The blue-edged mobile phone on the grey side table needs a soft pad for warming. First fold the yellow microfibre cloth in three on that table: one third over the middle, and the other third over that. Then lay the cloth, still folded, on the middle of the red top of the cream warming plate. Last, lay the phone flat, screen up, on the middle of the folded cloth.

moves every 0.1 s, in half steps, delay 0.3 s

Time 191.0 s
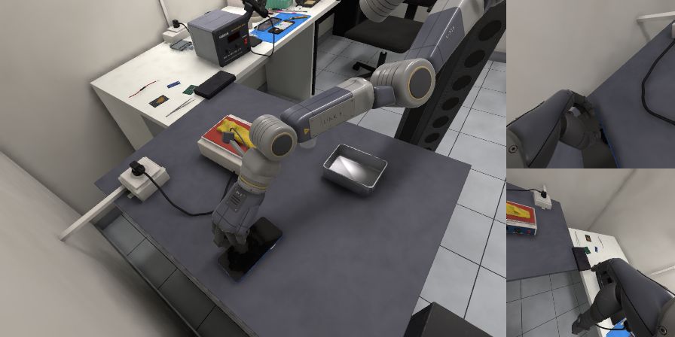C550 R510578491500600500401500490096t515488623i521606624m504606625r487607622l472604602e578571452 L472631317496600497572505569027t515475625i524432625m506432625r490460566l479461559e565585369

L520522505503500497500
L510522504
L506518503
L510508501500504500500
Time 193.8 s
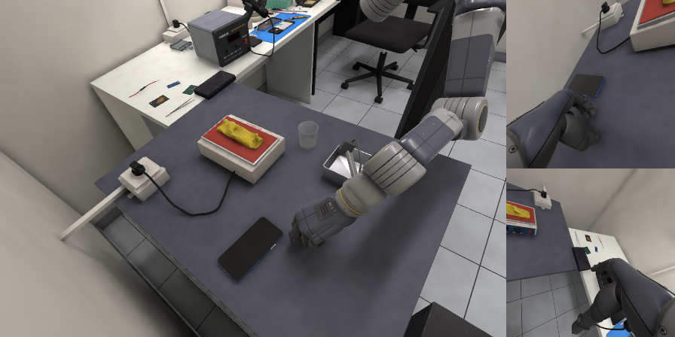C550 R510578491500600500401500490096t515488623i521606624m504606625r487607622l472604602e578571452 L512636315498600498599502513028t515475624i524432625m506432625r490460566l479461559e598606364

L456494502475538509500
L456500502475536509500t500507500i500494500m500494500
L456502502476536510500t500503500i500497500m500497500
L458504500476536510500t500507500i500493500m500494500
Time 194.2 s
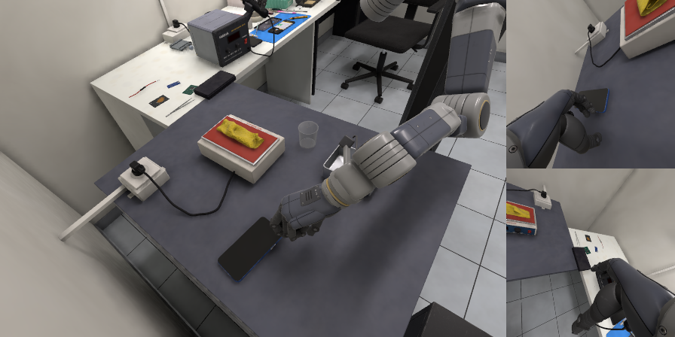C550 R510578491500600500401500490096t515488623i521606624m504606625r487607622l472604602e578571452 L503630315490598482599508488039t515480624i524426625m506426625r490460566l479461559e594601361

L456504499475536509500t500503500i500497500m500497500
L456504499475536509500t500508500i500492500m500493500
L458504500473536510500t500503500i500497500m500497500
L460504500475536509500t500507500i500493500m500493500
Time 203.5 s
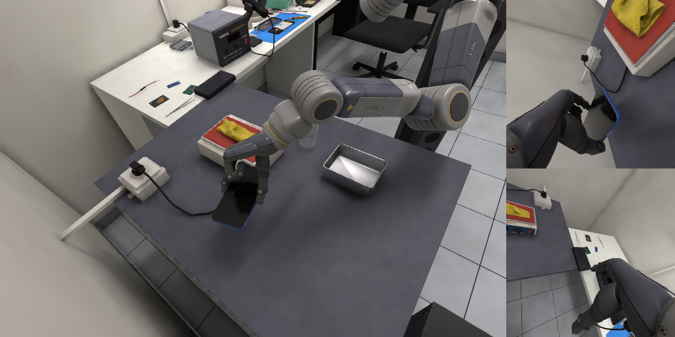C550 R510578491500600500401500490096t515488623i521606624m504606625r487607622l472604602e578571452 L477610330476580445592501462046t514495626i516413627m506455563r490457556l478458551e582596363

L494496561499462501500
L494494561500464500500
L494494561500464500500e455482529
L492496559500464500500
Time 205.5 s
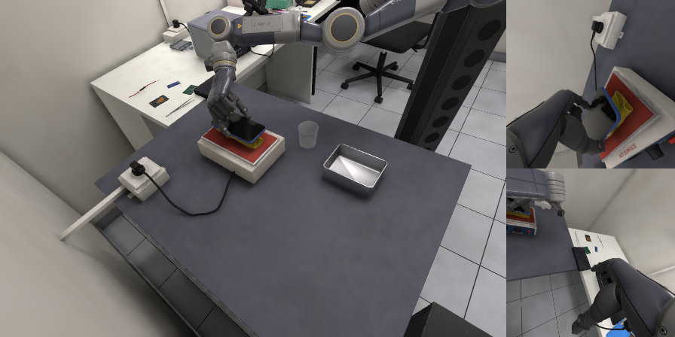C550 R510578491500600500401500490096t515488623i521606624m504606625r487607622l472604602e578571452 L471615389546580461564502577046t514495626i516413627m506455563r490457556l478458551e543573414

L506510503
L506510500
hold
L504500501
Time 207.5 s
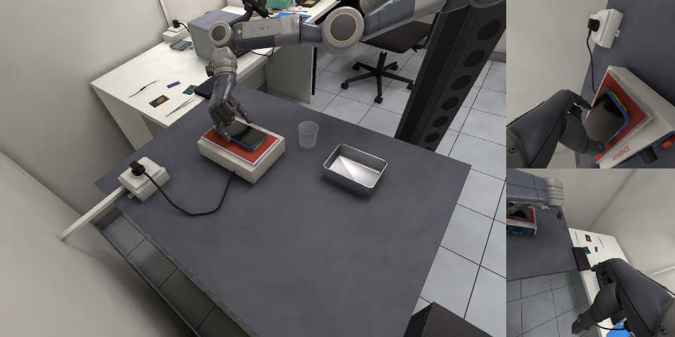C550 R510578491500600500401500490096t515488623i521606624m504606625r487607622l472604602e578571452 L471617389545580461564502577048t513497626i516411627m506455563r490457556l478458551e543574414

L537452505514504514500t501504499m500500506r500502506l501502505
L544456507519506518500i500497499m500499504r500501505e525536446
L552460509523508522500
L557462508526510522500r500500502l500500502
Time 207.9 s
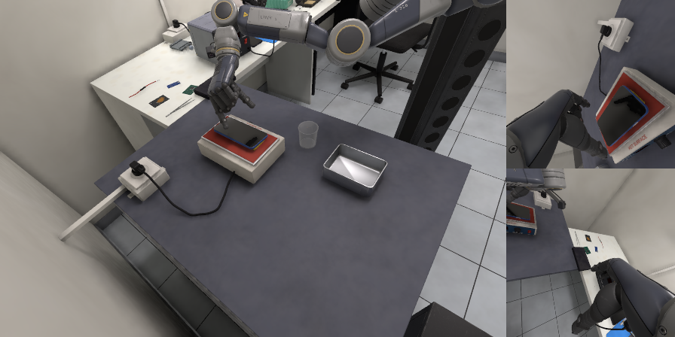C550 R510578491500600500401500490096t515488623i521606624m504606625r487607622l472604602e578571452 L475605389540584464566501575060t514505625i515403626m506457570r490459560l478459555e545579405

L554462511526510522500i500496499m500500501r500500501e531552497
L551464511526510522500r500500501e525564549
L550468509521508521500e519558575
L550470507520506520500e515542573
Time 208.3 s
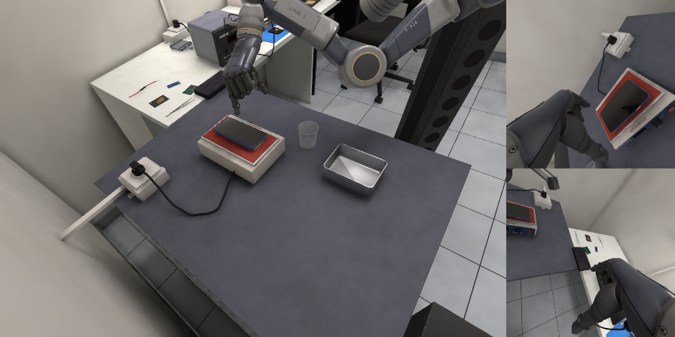C550 R510578491500600500401500490096t515488623i521606624m504606625r487607622l472604602e578571452 L485597391524594477570500571062t515507625i515403626m506456573r490460565l478461559e552589394

L547470507520508520500e511526569
L533482504513506513500e506514548
L514492503504502504500
hold
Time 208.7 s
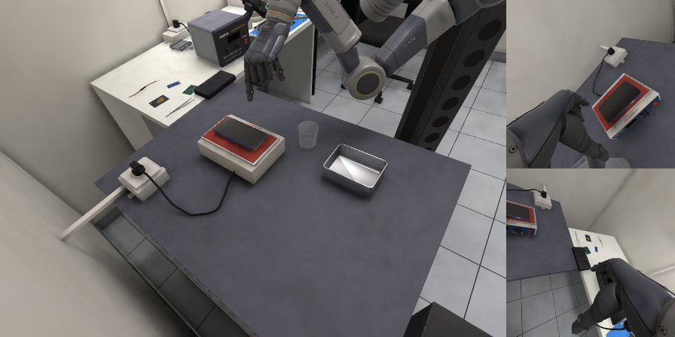C550 R510578491500600500401500490096t515488623i521606624m504606625r487607622l472604602e578571452 L495590393506600494575500566064t515507625i515399625m506456574r490460566l478461560e557601407

hold
hold
hold
hold
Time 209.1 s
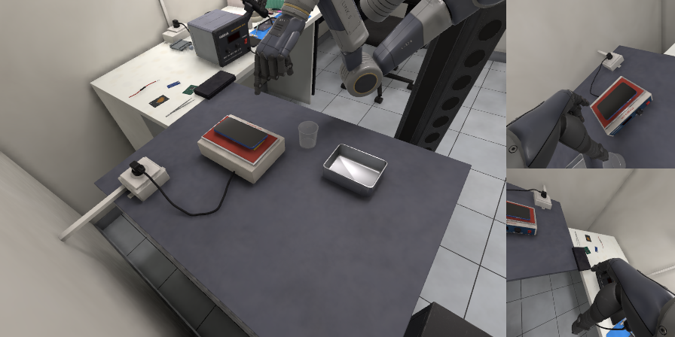C550 R510578491500600500401500490096t515488623i521606624m504606625r487607622l472604602e578571452 L499588393500600500577500564064t515507625i515399625m506456574r490460566l478461560e558603413

hold
L501500501
hold
hold
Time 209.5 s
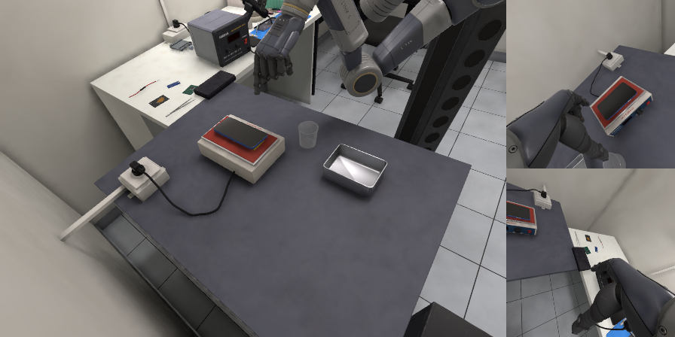C550 R510578491500600500401500490096t515488623i521606624m504606625r487607622l472604602e578571452 L499588393500600500577500564064t515507625i515399625m506456574r490460566l478461560e558603413

hold
hold
hold
hold
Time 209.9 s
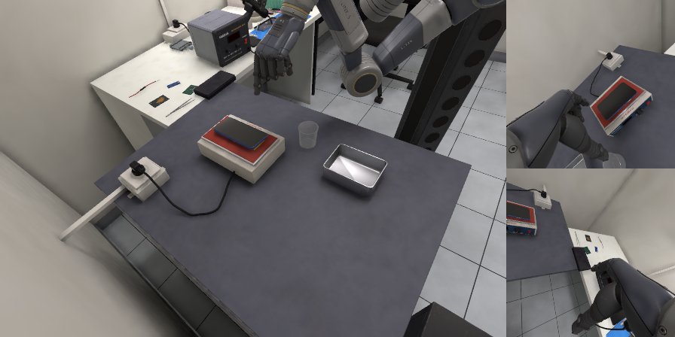C550 R510578491500600500401500490096t515488623i521606624m504606625r487607622l472604602e578571452 L499588393500600500577500564064t515507625i515399625m506456574r490460566l478461560e558603413

done
